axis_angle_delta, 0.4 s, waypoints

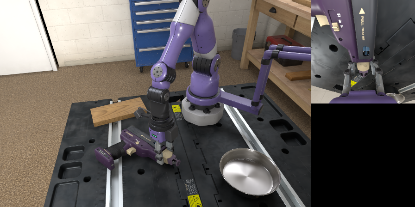R 261 19 836, 0 7 -100, -100 7 0, 33. Camera 632 296 1359, -63 -51 -59, -61 79 -5

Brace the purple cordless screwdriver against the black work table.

position: 0.0 0.4 -0.5; rotation: 1.00 -0.05 -0.01 17.6; gripper: 2.3
